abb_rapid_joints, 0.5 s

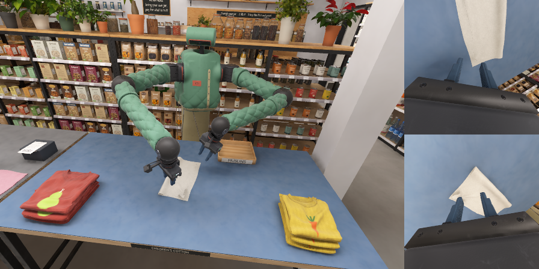R joints 95 31 -109 63 -71 92 -94, 947 -283 121, -29 0 -96, -80 -55 24, 40. L joints 87 21 -94 88 104 -74 15, 790 -98 120, -19 -29 -94, -71 -62 34, 40. Torso joints 655. Base. Camera 1597 -281 711, -85 18 -49, 18 98 5
T_ROB_R: MoveAbsJ [94.8,31.2,-108.5,62.8,-71.0,91.9,-94.3], vmax, fine, tool0;
T_ROB_R: g_MoveTo 39.7;
T_ROB_L: MoveAbsJ [86.7,21.5,-93.9,87.9,104.3,-73.7,15.3], vmax, fine, tool0;
T_ROB_L: g_MoveTo 39.7;
Set_torso [654.6];
Set_base [0.0,0.0,0.0];

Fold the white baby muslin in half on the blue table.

T_ROB_R: MoveAbsJ [93.8,37.8,-105.8,67.6,-67.4,85.3,-81.5], vmax, fine, tool0;
T_ROB_L: MoveAbsJ [87.0,17.7,-93.6,80.6,103.0,-76.4,-1.6], vmax, fine, tool0;
Set_torso [653.2];
